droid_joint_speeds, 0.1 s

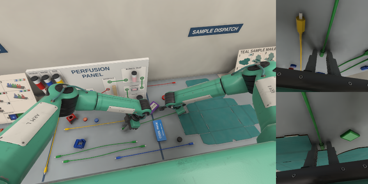R joints 74 41 -124 95 -129 79 -23, 519 -381 16, 8 -57 -82, 99 13 1, 22. L joints 69 -2 -118 75 -104 94 3, 461 14 17, -7 56 -83, -99 -11 1, 22. Torso joints 776. Base. Camera 131 -15 761, 62 -10 -78, -17 -99 0

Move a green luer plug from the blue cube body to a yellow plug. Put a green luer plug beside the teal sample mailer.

[0.01, 0.01, 0.00, 0.01, 0.00, 0.00, 0.00, 0.80, 0.01, 0.01, 0.00, 0.02, 0.00, 0.01, 0.00, 0.80, 0.000, 0.000, 0.000, 0.00]
